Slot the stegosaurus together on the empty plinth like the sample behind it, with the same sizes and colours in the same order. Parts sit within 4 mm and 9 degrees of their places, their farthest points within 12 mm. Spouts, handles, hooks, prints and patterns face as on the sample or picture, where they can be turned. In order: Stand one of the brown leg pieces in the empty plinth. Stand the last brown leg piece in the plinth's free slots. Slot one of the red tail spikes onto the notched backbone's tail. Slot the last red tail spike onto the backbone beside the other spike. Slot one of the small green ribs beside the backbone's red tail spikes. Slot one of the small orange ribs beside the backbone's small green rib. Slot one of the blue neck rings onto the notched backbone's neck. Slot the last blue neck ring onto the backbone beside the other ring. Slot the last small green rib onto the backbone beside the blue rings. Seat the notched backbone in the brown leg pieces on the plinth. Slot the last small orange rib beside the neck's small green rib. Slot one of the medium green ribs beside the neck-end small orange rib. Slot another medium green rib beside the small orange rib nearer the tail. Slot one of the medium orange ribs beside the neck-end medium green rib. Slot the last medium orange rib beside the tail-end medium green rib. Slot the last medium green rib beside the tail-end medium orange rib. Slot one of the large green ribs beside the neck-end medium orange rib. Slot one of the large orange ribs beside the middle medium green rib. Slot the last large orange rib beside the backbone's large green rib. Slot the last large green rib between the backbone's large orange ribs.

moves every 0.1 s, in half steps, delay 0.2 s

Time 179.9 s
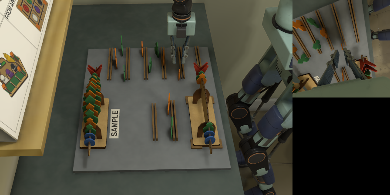C546 R529746539501600499600499498020e582609520

hold
hold
R504508497
R505520497
R505534497
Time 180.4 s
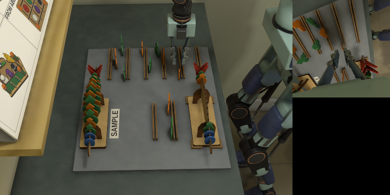C546 R528747539500600500600500498020e581610520

R504544497
R502538498
R502526498
R502512500500500500500
